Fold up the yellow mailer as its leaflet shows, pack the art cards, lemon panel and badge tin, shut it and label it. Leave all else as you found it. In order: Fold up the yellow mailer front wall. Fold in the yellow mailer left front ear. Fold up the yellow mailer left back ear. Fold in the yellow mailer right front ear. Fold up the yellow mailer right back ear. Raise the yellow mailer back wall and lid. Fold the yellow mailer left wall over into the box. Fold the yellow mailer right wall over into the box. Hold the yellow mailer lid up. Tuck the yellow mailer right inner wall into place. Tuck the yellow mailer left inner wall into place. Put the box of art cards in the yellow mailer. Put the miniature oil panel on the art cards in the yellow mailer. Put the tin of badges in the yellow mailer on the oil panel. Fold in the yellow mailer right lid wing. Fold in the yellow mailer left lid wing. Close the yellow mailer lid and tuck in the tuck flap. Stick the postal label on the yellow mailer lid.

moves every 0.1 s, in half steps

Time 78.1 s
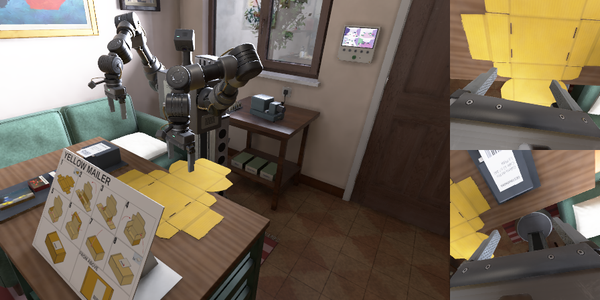C527 R382610531500600500431500572110e382522599 L463625454500600500431500572110e516542484

R500502500 L500502500
R500500500 L500500500
R500492500e501486504 L501492502e499486504
R501482502e501476504 L501482502e499474504
R501472502e501464504 L501472502e499464503
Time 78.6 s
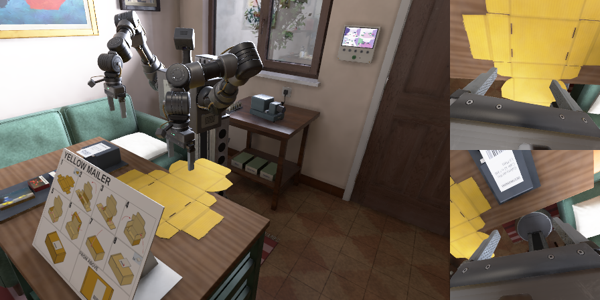C527 R382607531500600500431500572110e382520600 L463622454500600500431500572110e516540485

R499464503e503458503 L500462500e499456503
R498454501e504452505 L498454501e499450504
R500448500e505452507 L498448501e499446509
R500452500e505454507 L500452500e498448507
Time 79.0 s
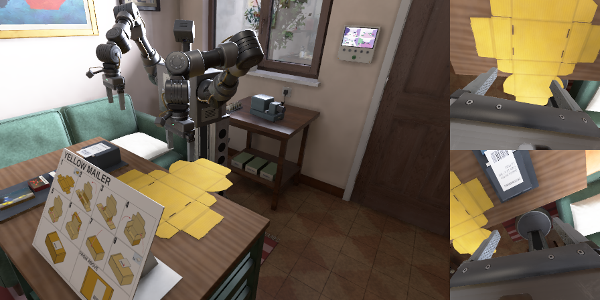C527 R382597531500600500431500572110e382511600 L463612454500600500431500572110e516530485

R501460502e503456503 L501458502e499454504
R500462500e503456503 L501462502e501456502
R500460500e503456503 L500462500e499454504
R500462500e503456503 L500462500e499454504
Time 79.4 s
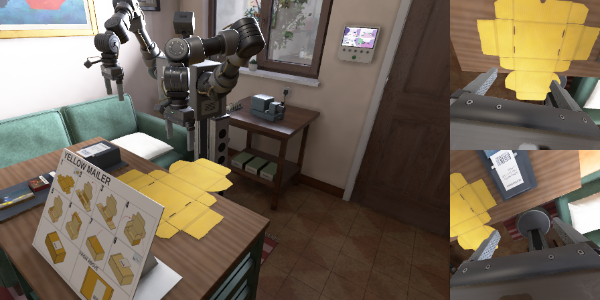C527 R382588531500600500431500572110e382502600 L463603454500600500431500572110e516521485

R501460502e501456504 L500460500e499454504
R499462503e501456504 L500462500e499454503
R498460501e503456503 L500460500e499452504
R500462500e503456503 L500462500e499454503
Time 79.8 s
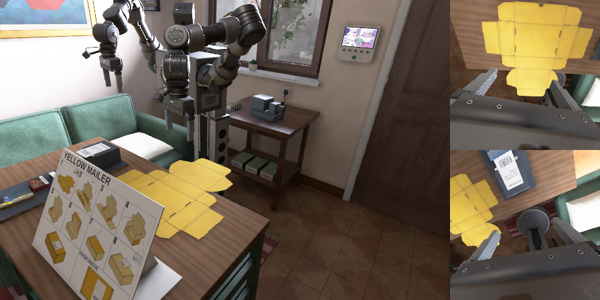C527 R382579531500600500431500572110e382493600 L463594454500600500431500572110e516512485

R500462500e503456503 L500460500e499454503
R500464500e501456502 L501462502e499454503
R500462500e501456502 L499462503e499454503
R501460502e503454503 L498462501e499454503
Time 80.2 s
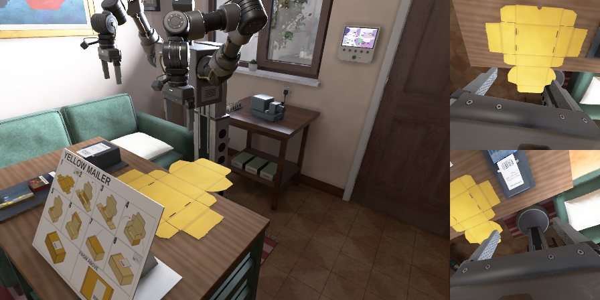C527 R382572531500600500431500572110e382484600 L463587454500600500431500572110e516503485

R501458502e504454505 L500458500e499452504
R500462500e503456503 L500460500e499454504
R500462500e501456504 L500462500e499454504
R500462500e501456504 L500462500e499454503
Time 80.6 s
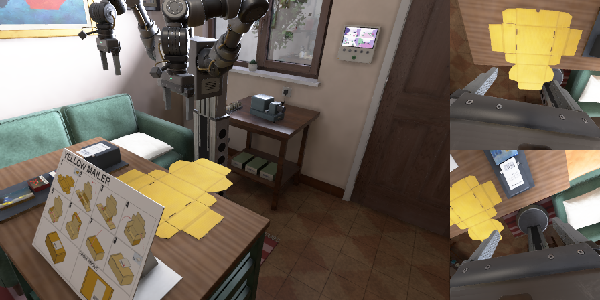C527 R382561531500600500431500572110e382475600 L463577454500600500431500572110e516494485

R498458501e501454504 L501458502e499452504
R498460501e503454503 L499460503e501452502
R501468502e500456500 L501468502e500458500
R501480502e500466500 L500478500e499466498
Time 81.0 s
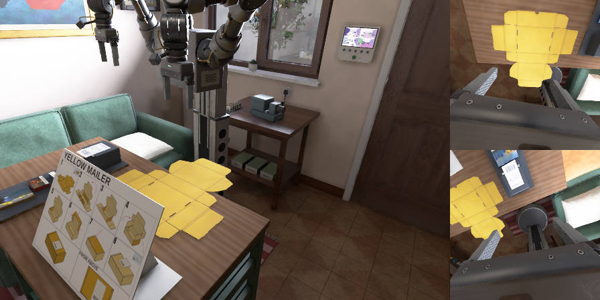C527 R382553531500600500431500572110e382466600 L463568454500600500431500572110e516486485

R500490500e501480502 L500490500e498478501
hold
hold
hold
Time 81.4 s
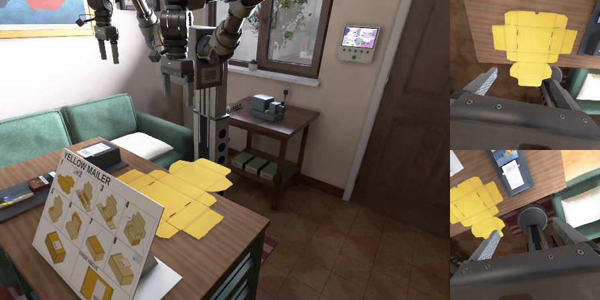C527 R382552531500600500431500572110e382464599 L463567454500600500431500572110e516484484

hold
hold
B500500501
B500500505
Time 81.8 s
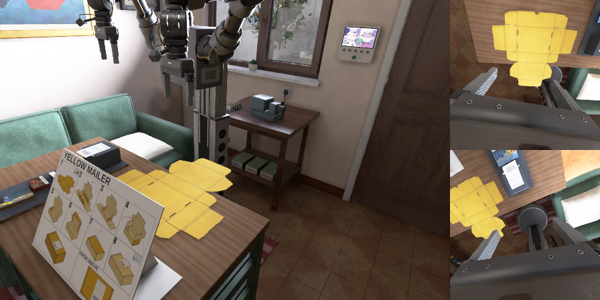C527 R382551531500600500431500572110e382464599 L463567454500600500431500572110e516484485

B500500512
B500500520
B500500527
R504500499 L504502501 B500500533
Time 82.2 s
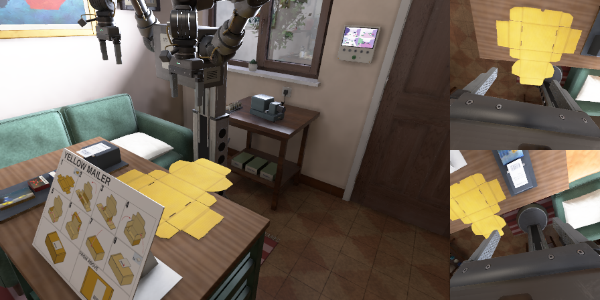C527 R386551527500600500427500568110e383464595 L471567454500600500427500568110e523484488

B500500539
B500500544
B500500550
B500500556
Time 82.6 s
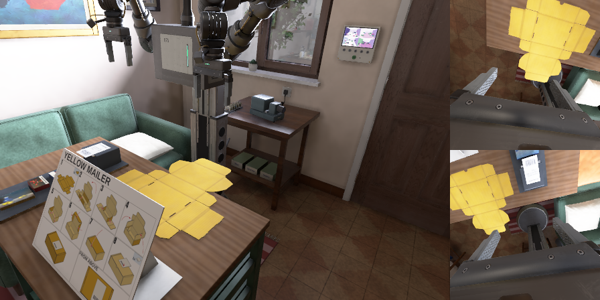C527 R398551518500600500419500558110e386464585 L493567457500600500419500558110e539484497

L503500501 B500500562
R503502501 B500500566
B500500568
B500500572
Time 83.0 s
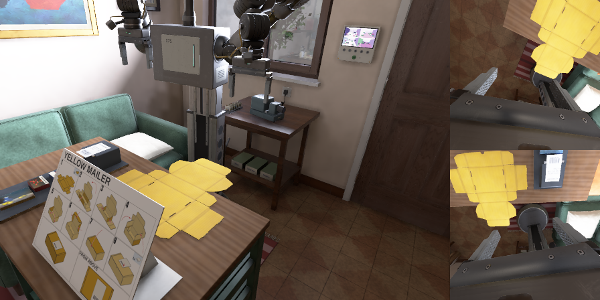C527 R416551509500600500410500544110e393464571 L519567465500600500410500543110e561484515

B500500576
B500500579
L501502502 B500500582
R503500501 B500500583
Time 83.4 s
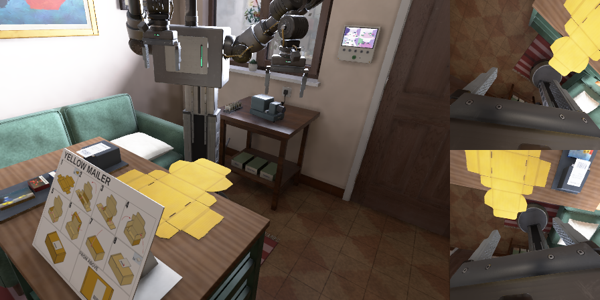C527 R445551501500600500402500519110e405464557 L556567486500600500402500518110e581484542

B500500585
B500500585
B500500585
B500500583
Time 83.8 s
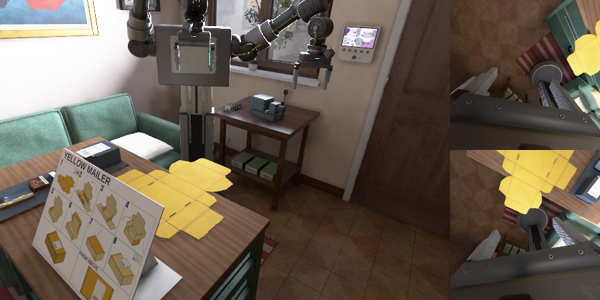C527 R471551501500600500400500496110e422464545 L583567511500600500400500496110e596484575

B500500583
B500500581
B500500580
B500500576
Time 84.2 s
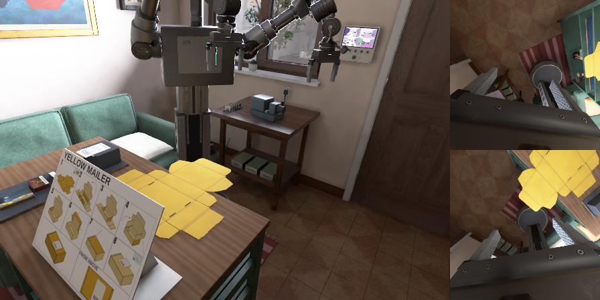C527 R502551509500600500405500469110e440464538 L607567549500600500405500468110e602484610

B500500573
B500500568
B500500565
B500500561
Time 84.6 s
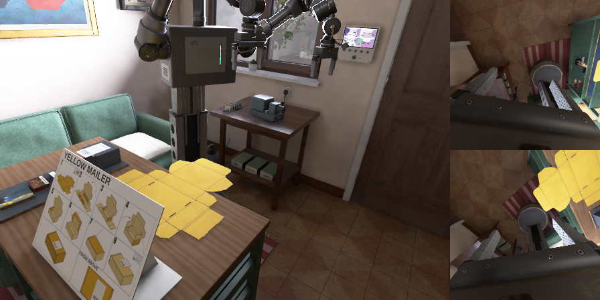C527 R524551520500600500414500449110e457464536 L617567582500600500414500449110e599484640

R497502499 B500500555
B500500550
B500500545
L499502496 B500500539
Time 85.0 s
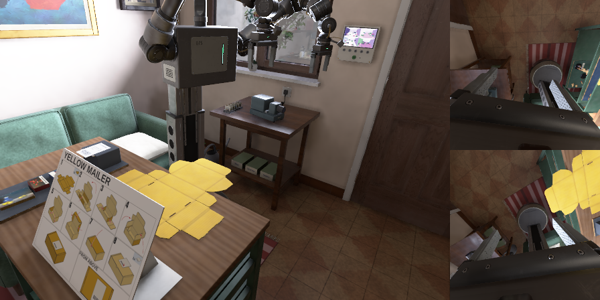C527 R536551530500600500422500438110e469464536 L621567604500600500422500438110e594484662

R497502499 B500500531
B500500525
B500500519
B500500512
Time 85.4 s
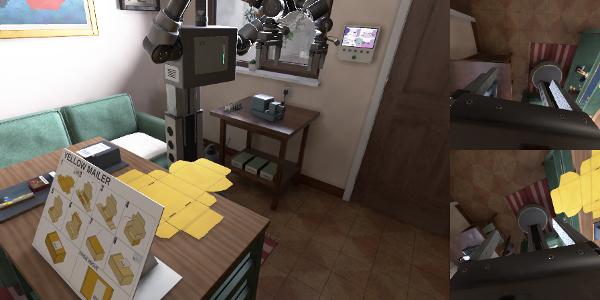C527 R543551537500600500428500431110e475464537 L621567619500600500428500431110e589484672

R497502497 L499500496 B500500506
B504500502
B513500500
B524500499
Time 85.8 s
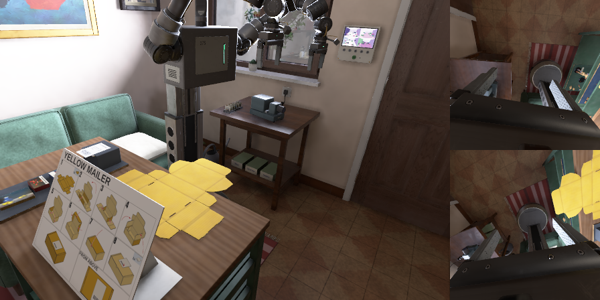C527 R545551537500600500429500430110e478463536 L621566620500600500429500429110e590484672

B534500499
R510508492 L508508493 B543500499
B551500500
B557500500
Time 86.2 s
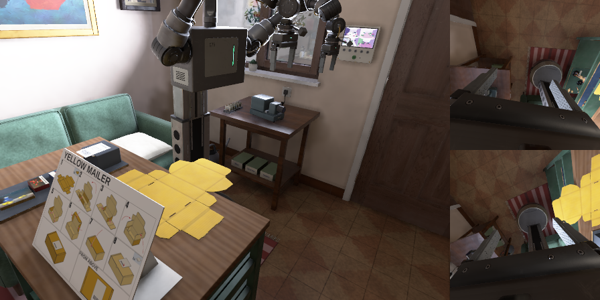C527 R559551524500600500429500430110e490464523 L635566607500600500429500430110e603484659

B562500500
B565500500
B567500500
B567500500
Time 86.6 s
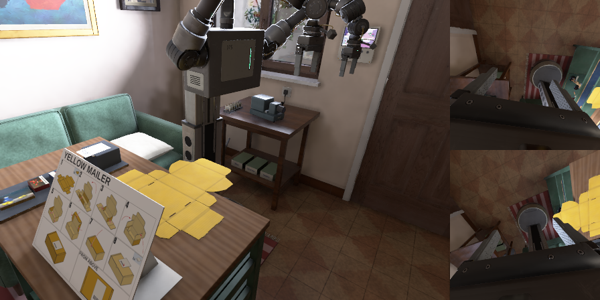C527 R578551504500600500429500430110e510464503 L654566587500600500429500430110e623484639

B566500500
B562500500
B556500499
B549500499
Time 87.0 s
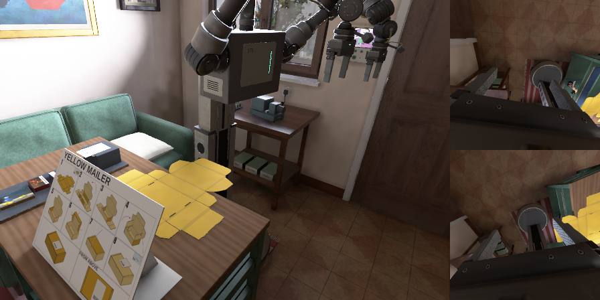C527 R598552484500600500429500430110e529464484 L674567567500600500429500430110e642484620

B541500500
B532500500
B522500500
B511500500
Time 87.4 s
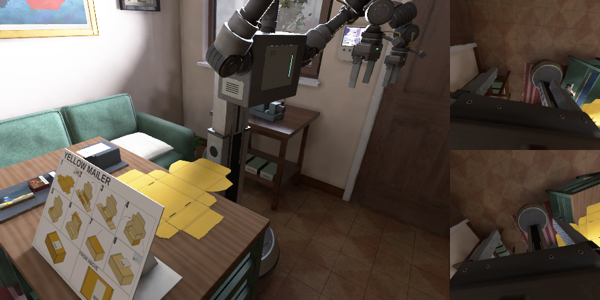C527 R615553475498600500429498430110e534461471 L691570558498600500429499429110e650482610

B502500498
B500500492
L449482494 B500500485
R461516499 L474496492 B501500477
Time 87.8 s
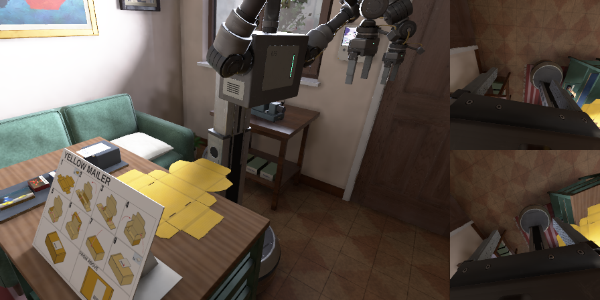C527 R609549473504600500428502431110e528459469 L685566555501600500428501431110e650480609

R508520493 L515514488 B502500469
B502500462
B503500456
B504500450
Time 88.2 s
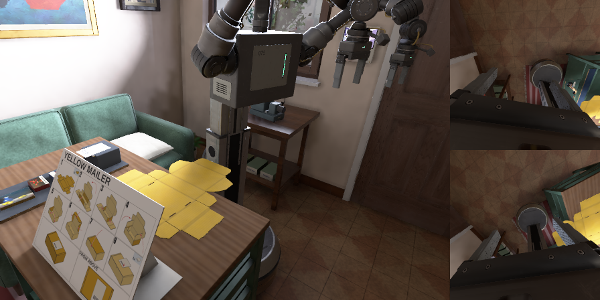C527 R597551463501600500421501438110e527462470 L682565537501600500421501438110e659483591

L505506502 B505500445
R478498499 B505500439
R451492494 B505500433
L439472490 B505499428
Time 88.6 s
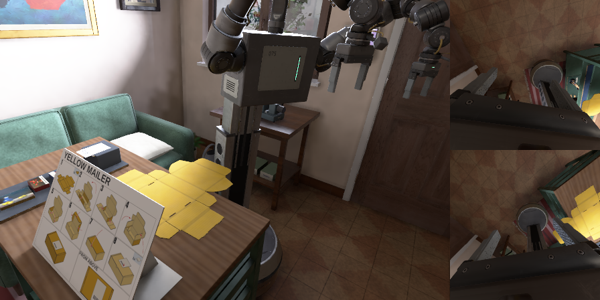C527 R588552450498600500411498455110e507460468 L687569505499600500411499455110e663480565

R445498488 B506499426
L466492482 B506499422
R477522502 L489504487501498504500 B506499421
R507514513501500508500 L513512502 B506499419
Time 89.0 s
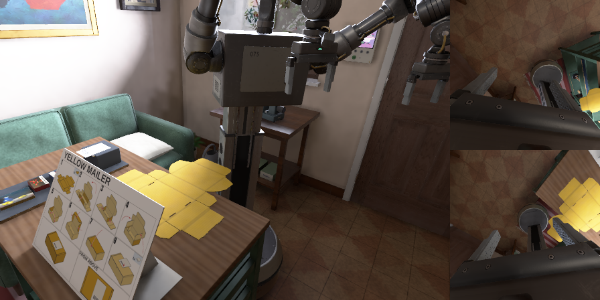C527 R554551433502600500403502478110e488459472 L663565463502600501402502478110e664480529

B506499420
R515498507499502503500 B505500419
R492498501 B506499416
R471502497 B506499415
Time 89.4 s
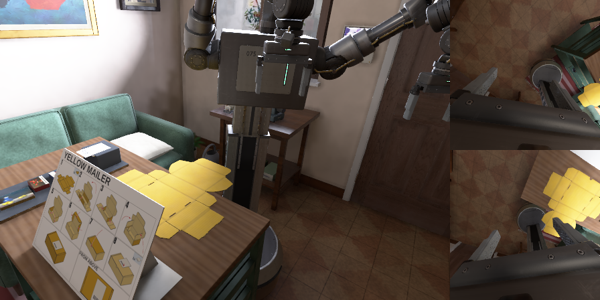C527 R537551429499600500400499499110e473459481 L650568435499600500400499499110e657480494

B507499416
R475508509 L478496504 B506499421
B506499425
B505499429
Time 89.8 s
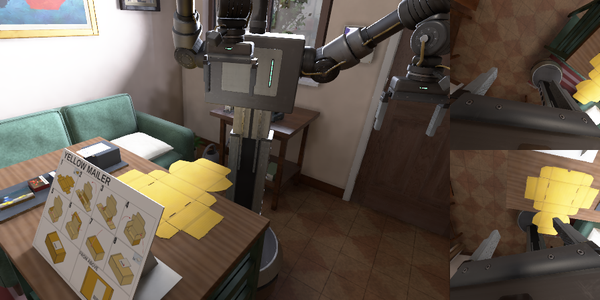C527 R502552428501600500403501524110e459459493 L613566405501600500403501524110e640480460

R511500502 B505499433
R497502499 B505499437
R487502500 B504499442
L484498508 B504499448
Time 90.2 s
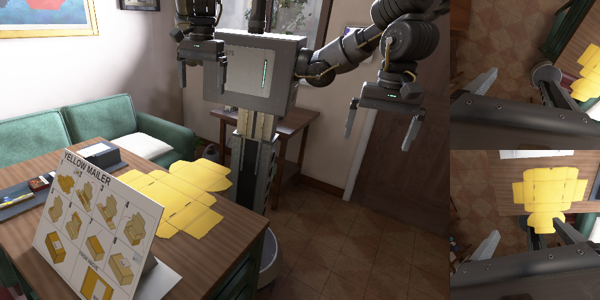C527 R480552432500600500411500545110e451459504 L583567386500600500410500545110e622480438

B503499454
B503499461
B501499465
R509504488 L506508492 B501499469
